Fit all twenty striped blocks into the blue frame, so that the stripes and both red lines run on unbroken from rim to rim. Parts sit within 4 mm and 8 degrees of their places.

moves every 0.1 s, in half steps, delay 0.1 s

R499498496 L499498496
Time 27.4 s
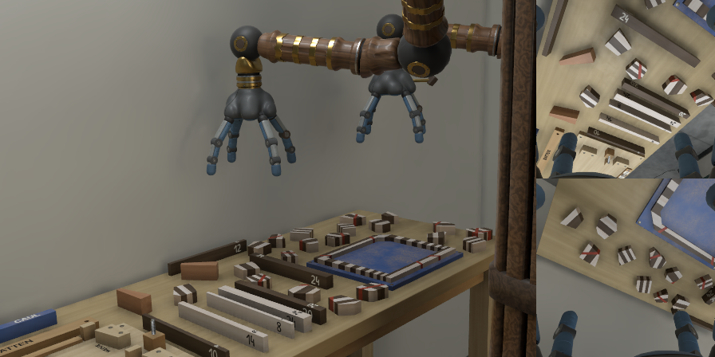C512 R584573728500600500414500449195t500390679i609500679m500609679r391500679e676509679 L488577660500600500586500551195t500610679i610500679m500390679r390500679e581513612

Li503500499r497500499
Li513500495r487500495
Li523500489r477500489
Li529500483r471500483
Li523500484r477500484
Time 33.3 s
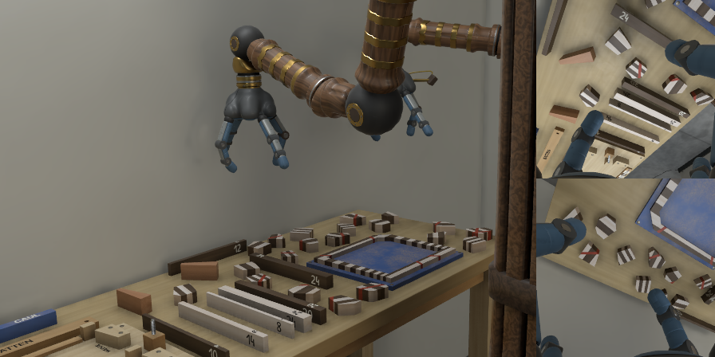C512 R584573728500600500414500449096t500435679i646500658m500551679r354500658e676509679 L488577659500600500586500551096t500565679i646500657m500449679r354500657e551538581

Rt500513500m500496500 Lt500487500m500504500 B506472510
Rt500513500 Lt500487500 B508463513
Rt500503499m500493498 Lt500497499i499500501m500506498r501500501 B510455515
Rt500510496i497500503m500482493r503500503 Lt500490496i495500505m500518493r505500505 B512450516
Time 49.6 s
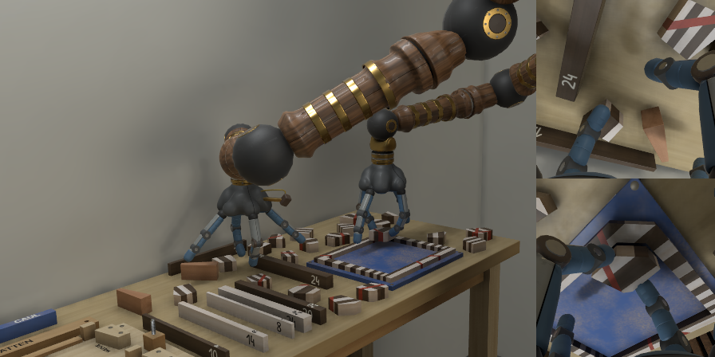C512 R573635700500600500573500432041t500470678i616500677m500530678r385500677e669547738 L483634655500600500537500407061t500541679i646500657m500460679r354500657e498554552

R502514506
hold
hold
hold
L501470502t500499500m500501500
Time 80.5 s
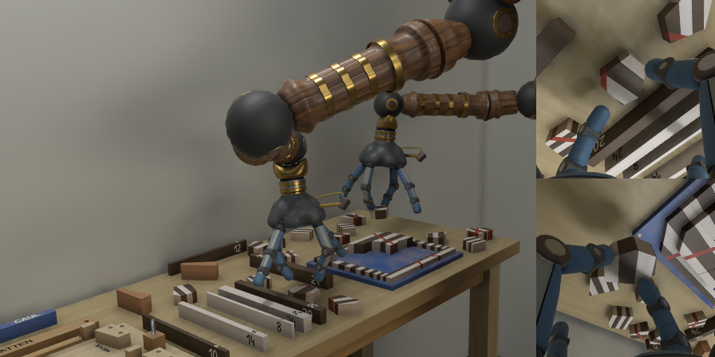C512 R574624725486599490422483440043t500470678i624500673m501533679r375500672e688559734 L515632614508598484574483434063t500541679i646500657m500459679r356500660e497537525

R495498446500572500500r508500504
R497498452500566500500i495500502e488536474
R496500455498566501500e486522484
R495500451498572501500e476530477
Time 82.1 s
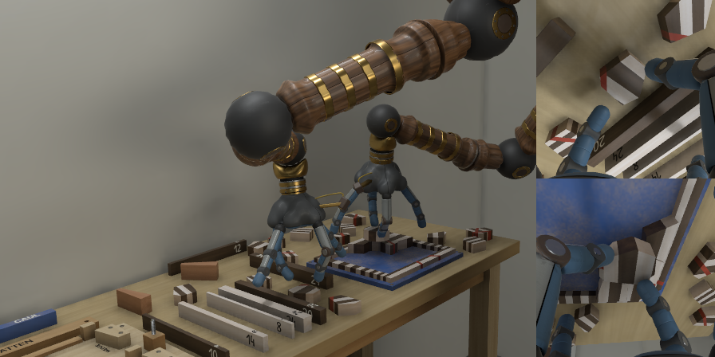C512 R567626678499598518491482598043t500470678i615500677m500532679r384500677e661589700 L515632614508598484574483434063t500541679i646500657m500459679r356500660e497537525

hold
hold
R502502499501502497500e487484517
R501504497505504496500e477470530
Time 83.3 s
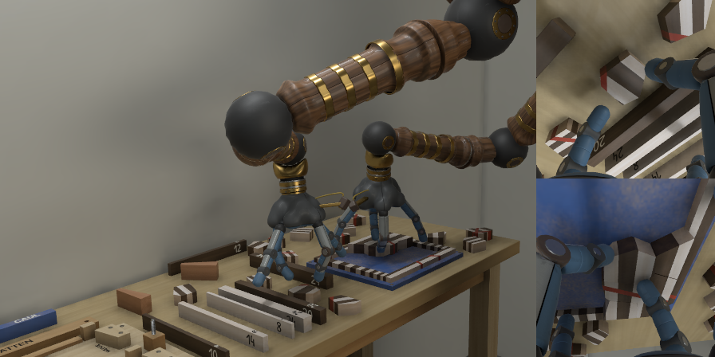C512 R566635678502598521495479598043t500470678i615500677m500532679r384500677e658582708 L515632614508598484574483434063t500541679i646500657m500459679r356500660e497537525

Rm498476487
hold
R502498499500502500500t500509496m498481491 L502502499t500498500m500504499r498500498
Rt500503499m499494498e494492507 L504524499t500496500m500506499
Rt500499500m500501500e492486514 L506544498t500496500
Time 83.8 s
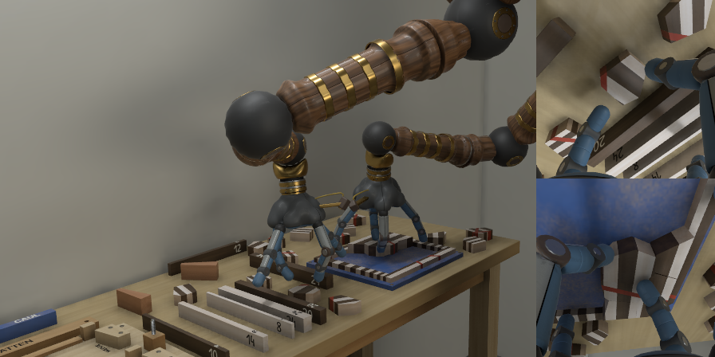C512 R567635678502598520496480598043t500470678i615500677m500532679r384500677e658582708 L515633614508598484574483434060t500540679i646500657m500460679r357500660e497538525

Rt500499500m500501500e494482517 L504532499t500496500m500505500r497500497
Rt500498500m500502500e494480517 L503508501t500496500m500504500
Rt500498500m500503500e493480515 Lt500496500m500504500
Rt500494500i506500497m500506500r494500497e491482516 Lt500496500m500504500
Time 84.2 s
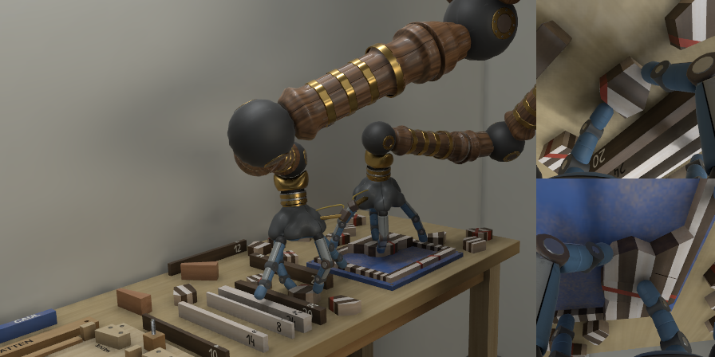C512 R566635678502598520496480598047t500467679i615500677m500534680r384500677e657578712 L515639614508598484574483434049t500535679i646500657m500466679r358500661e498540526

R504494499t500494500i516500491r483500491e491482516 L502498499t500496500m500501500
R502488499i517500491r483500491e490478519 Lt500495500m500499500
R502474499i517500490m500501499r484500490e486464525 Lt500495500
R508460504498496501500i514500491r486500490e487448539 L502498499t500495500
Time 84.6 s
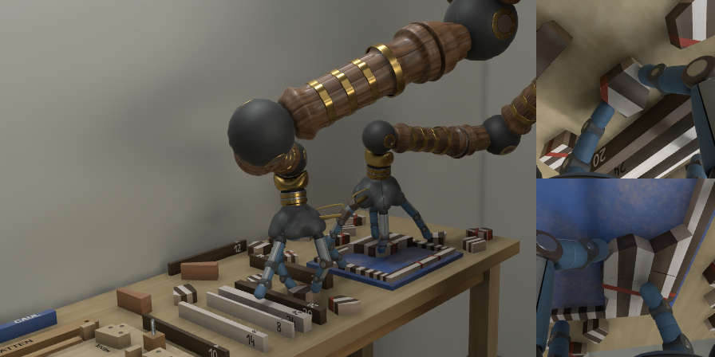C512 R567633678502598520496480598058t500461679i630500669m500539680r369500669e655572716 L515639614508598484574483434045t500530679i646500657m500466679r358500661e498540526

R534452522494482500500i513500490r488500490e519426568 L502496499t500495500
R563452545489468498500r491500493e565430578 L503490501t500496498i498500502m500508497r497500497
R582466561482450496500e605446570 L504464505498504501500t500491495i494500505m500517493r501500501
R590484565476436494500i504500496r495500496e624454559 L508436505498506501500t500488492i493500506m500524489r505500504
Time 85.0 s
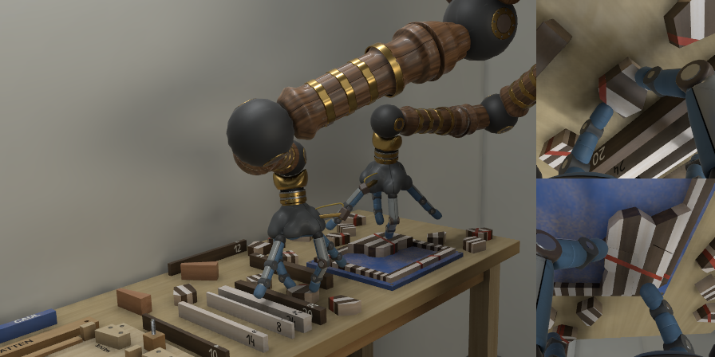C512 R575624684499599515478485596058t500461679i643500660m500539679r358500661e667558731 L515637614508598484573483434043t500528679i645500658m500465679r358500661e497538526

R592492564475430490500e614450548 L516434520500524500500t500486492i492500506m500521490r507500506
R587494562478428487500r498500498e590446537 L528452541500554500500t500485492i492500506m499519491r508500506
R583496563479428484500e573444531 L535468553500574500500t500484492i492500506m499518492r507500505
R590496569482426479500e561440527 L537482559500582500500i492500505m498518492r505500504
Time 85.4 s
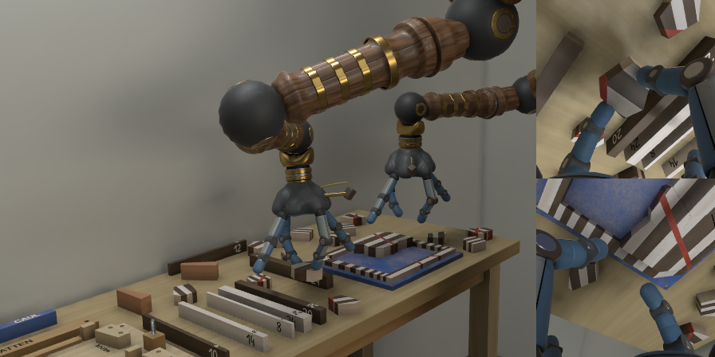C512 R594622697503600499430503572058t500461679i643500660m500539679r354500658e690546740 L519625621503598482551483416041t500529679i636500666m501469678r367500668e491530538

R591494567484432480500e549442522 L537492559500586500500i492500505r502500501
R577494553490452485500e540456515 L539496554500590500500i492500505
R554496536496474489500e524474508 L538498550500590500500i492500505
R527498516498488494500e508488504 L534498547500590500500i491500505r504500502
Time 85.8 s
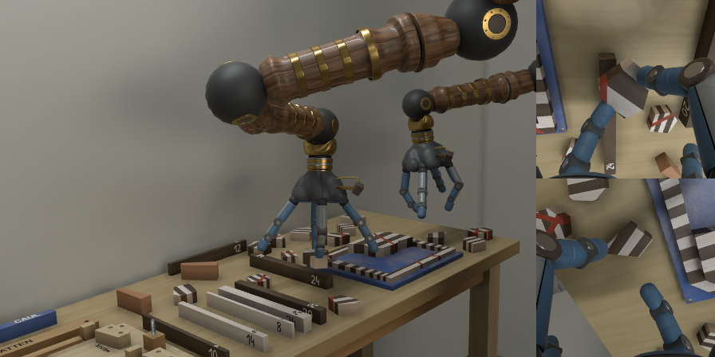C512 R612621710517598493408518535058t500461679i643500660m500539679r354500658e700537744 L527624633491598484487483402041t500529679i626500672m501469678r371500671e486523559

R508498504 L532498546500590500500
L531498544502588499500r505500503
L529498545502588499500i497500501r505500503e498460565
L529498545500590500500
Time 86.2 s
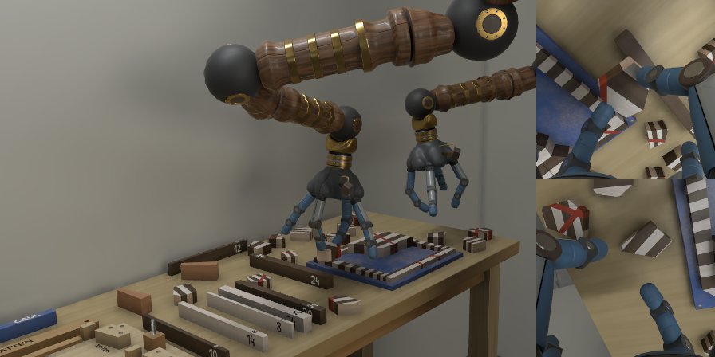C512 R614621711518598493407520532058t500461679i643500660m500539679r354500658e700536744 L533624644483598493427483433041t500529679i619500676m501469678r375500673e485515575

L532498546500590500500i497500501
L532498546500590500500
L530498546502590499500e506454551
L533498550501588497500
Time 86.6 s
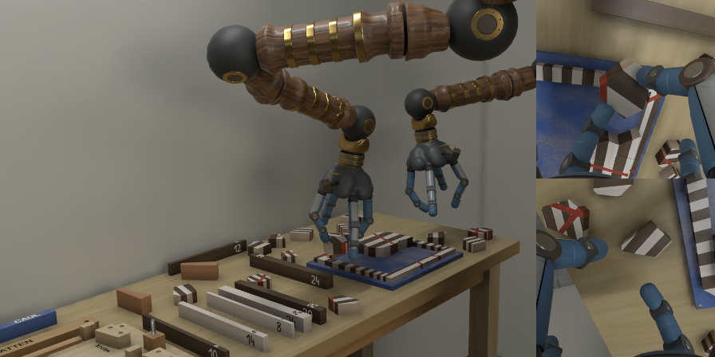C512 R614621711519598493407520532058t500461679i643500660m500539679r354500658e700536744 L540624656482598505402483497041t500529679i616500677m501469678r378500675e486506588

L535498555499588498500t500483492m497517493
L537500559500586500500
R502500499 L536504557502576499500
L528514547502554499500
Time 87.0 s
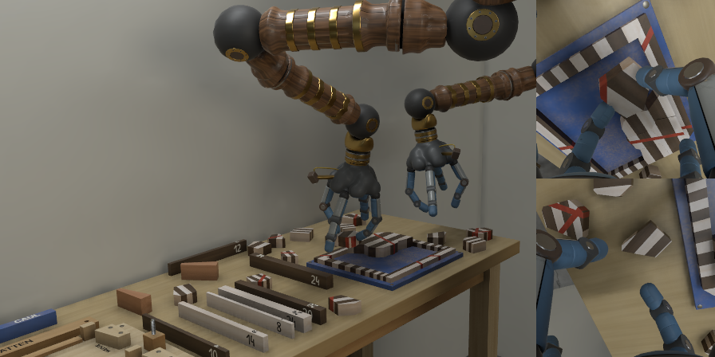C512 R614621711519598493407520532058t500461679i643500660m500539679r354500658e700536744 L548624669490598514421483559042t500529679i616500677m499468678r378500675e490498601

L517520530502532499500t500484492m499519492
L509512512502514499500
hold
hold
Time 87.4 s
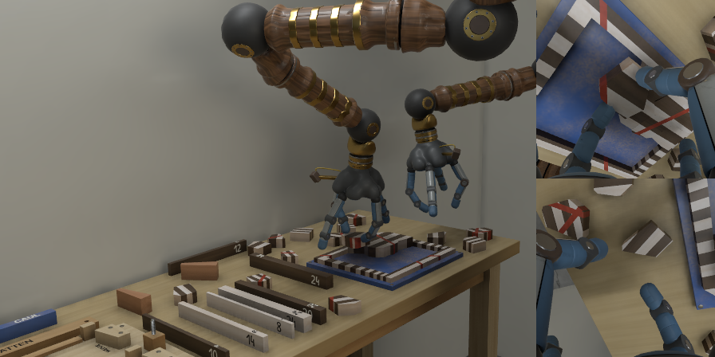C512 R614621712518598493407520532058t500461679i643500660m500539679r354500658e700536744 L551627675493598516435483574042t500529679i616500677m499468679r378500675e492499606

hold
hold
L500502500502500499500
L498506501503502501500
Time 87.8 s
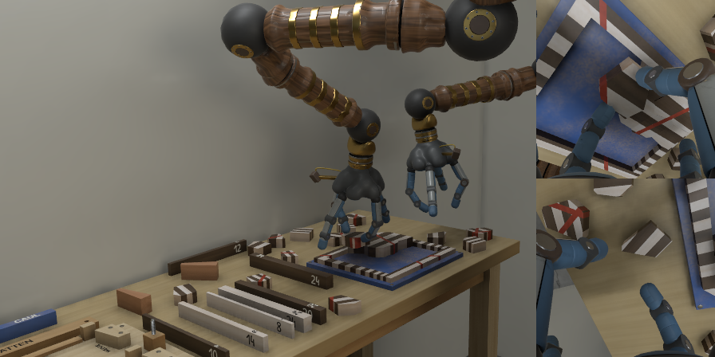C512 R614621711518598493407520532058t500461679i643500660m500539679r354500658e700536744 L551627675494598517435483574042t500529679i616500677m499468679r378500675e491500605

L499514498
L501522497e503514508
L501526497
L502526499
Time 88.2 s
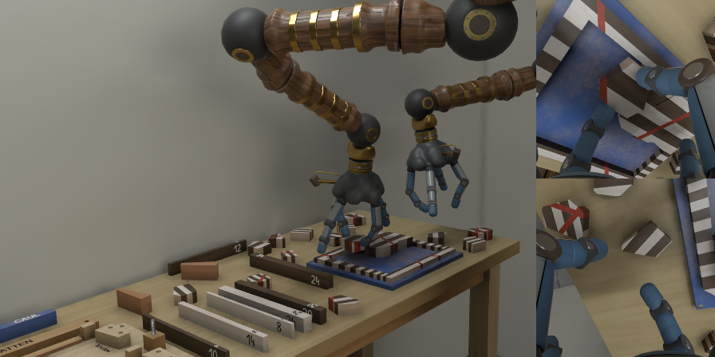C512 R614621711518598493407520532058t500461679i643500660m500539679r354500658e700536744 L550631675493598518436482574041t500529679i616500677m501468678r378500675e492503606

L505522502t500485493m499520491
L504514505
L503504503
hold
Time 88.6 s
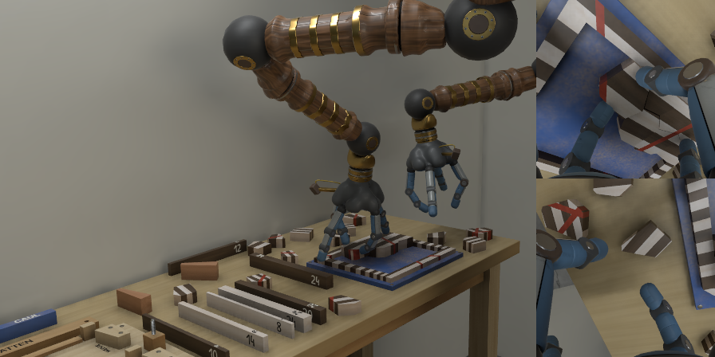C512 R614621711519598493407520532058t500461679i643500660m500539679r354500658e700536744 L551636675493598518436482574041t500529679i616500677m501468678r379500675e492506607

hold
R480518480t500501500i503500497 Lt500493497m499511496
R463538463t500504498i502500498m500494498r502500501 Lt500500499m500501500
R472550470t500502500i503500497m500499500r500500499 Lt500501500m500499500
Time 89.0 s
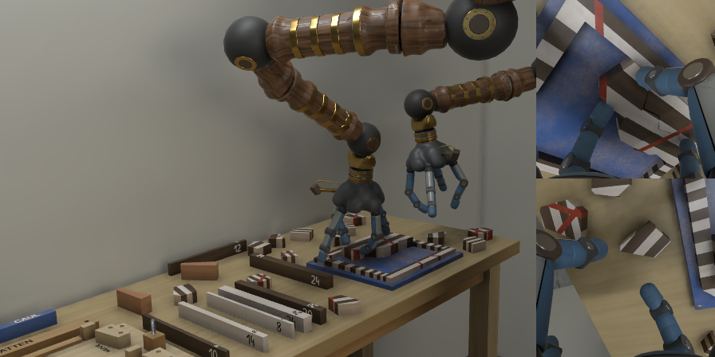C512 R611624709518598493407520532058t500462679i643500661m500539678r354500658e695540743 L551636675493598518435482574042t500529679i616500677m501468679r379500675e492506607

R489548487t500502499i503500497m500497499r499500500 L500498500t500502500m500498500
R500530496t500506498i501500499m500491497r503500503 Lt500503500m500498499
Rt500499500i504500496m500501500r499500500 Lt500504500m500498499
Rt500504499i503500497m500494498r503500503 L501494497t500508500i512500494m500494500r490500494
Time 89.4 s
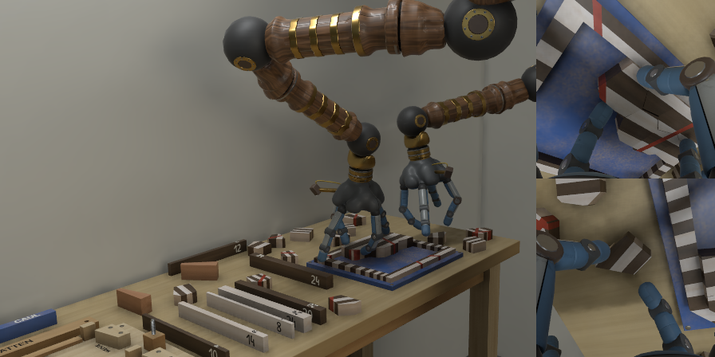C512 R608633706519598493407520532046t500467677i641500662m500532676r356500659e693544742 L551636676493598518436482574047t500531679i616500677m501465679r379500675e492506607

Rt500498502i505500495m500504503r498500498 L501490497i517500491m499495500r486500491
Rt500502500i504500496m500497500r501500500 L499476498i517500490m499498500r486500491
Rt500506498i501500499m500490497r504500504 L499460492500498500500t500501500i516500489m499501500r487500491
Rt500498501i505500496m500502501r498500498 L492450462497488499500i514500489r489500491
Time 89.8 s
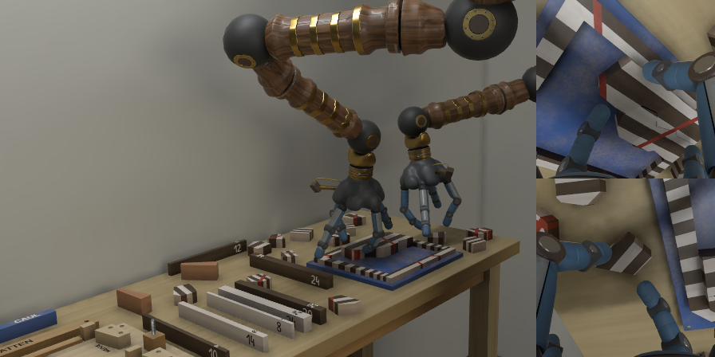C512 R608633706519598493407520532046t500466678i640500663m500532678r356500659e693544742 L551632676493598518435482574058t500538679i632500668m500460679r365500667e492502606

Ri508500493 L486452428496474495500i511500491r492500493
Rt500495502i508500493 L479470397494454489500
Ri504500496 L474490377491438486500i503500497e471504387
L472498372489430483500i502500499r495500496e475508369
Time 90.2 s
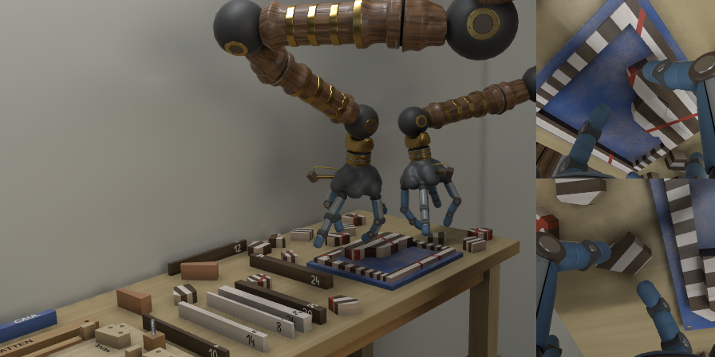C512 R608632706518598493407520532050t500465679i646500658m500534679r354500657e693544742 L547624658494599513417488555057t500538679i644500658m500462679r359500662e486498586

L473500374490424480500e485512356
Re492494501 L476502383495426481500r495500496e494498357
L478500393498432482500
L478500399498436484500
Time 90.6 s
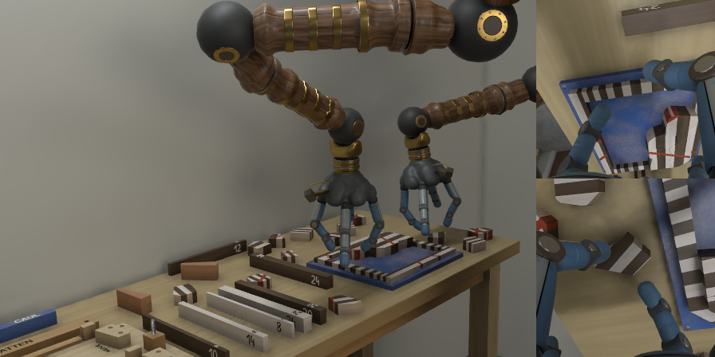C512 R608632706519598493407520532051t500465679i646500657m500535679r354500657e693543742 L541623632503600508400503503057t500538679i646500657m500462679r354500658e484499552

L481502403501442485500
L482500406503446486500r498500498
L482504404504450488500
L480514401504454488500
